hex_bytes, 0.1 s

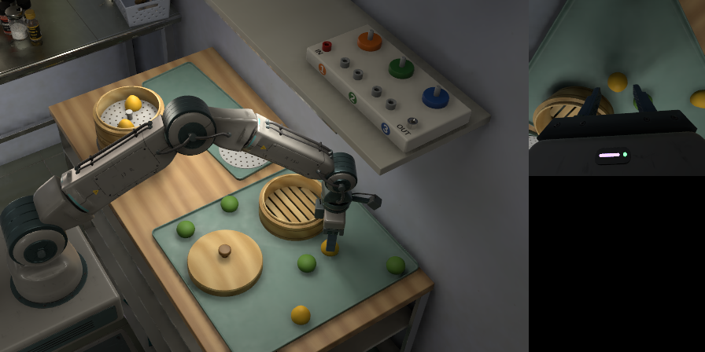R 186 1382 1077, 0 100 1, -9 1 -100, 58. Base. Camera 1442, 1 74 68, 100 -2 0

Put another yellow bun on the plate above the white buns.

80880D848800800800784800800800
